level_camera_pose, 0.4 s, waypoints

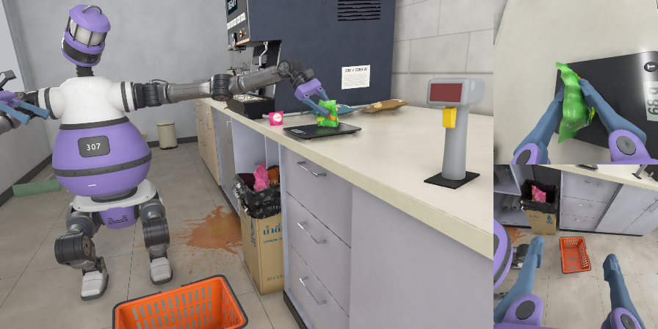R -670 101 1024, 84 53 6, 6 2 -100, 100. L 258 160 1093, 52 68 -52, -83 25 -50, 9. Camera 1034, -2 29 96, 100 7 0
R332525506584553506506502400100 L565540523552568448417525450009

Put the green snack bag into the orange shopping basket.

L564539523552568448417525450005
